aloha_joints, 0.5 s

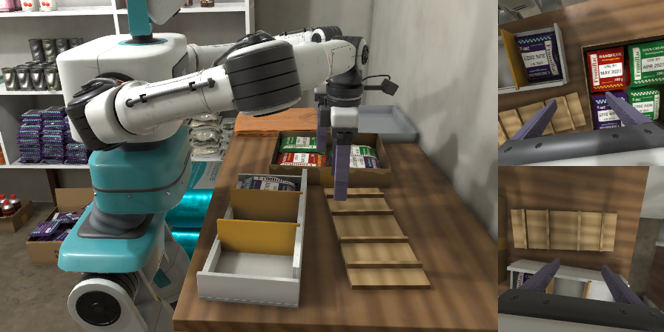R joints 109 30 -103 95 -74 86 70, 469 -120 168, 0 0 -100, -12 -99 0, 102. L joints 89 38 -78 96 91 -102 50, 475 177 154, -1 -1 -100, 14 99 -1, 120. Torso joints 350. Base. Camera 307 -918 560, -2 91 -40, 100 1 -3
[1.549, 0.665, -1.359, 1.679, 1.591, -1.772, 0.880, 0.94, 1.907, 0.519, -1.791, 1.656, -1.284, 1.498, 1.218, 0.80, 0.350, 0.000, 0.000, 0.000]

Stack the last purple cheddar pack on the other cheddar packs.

[1.516, 0.575, -1.381, 1.141, 1.461, -1.694, 0.418, 0.98, 1.907, 0.519, -1.791, 1.656, -1.284, 1.498, 1.219, 0.80, 0.350, 0.000, 0.000, 0.000]
